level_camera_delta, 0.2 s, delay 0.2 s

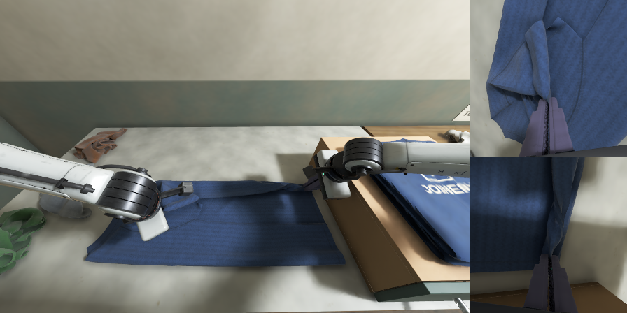R 259 458 331, 0 93 37, 0 -37 93, 4. L -227 441 222, -26 91 33, 48 42 -77, 4. Base. Head 0 43. Camera 1292, 0 68 73, 100 0 0

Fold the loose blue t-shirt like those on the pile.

R500500500500500500497 L501473528483507516498 B500500500 E499500
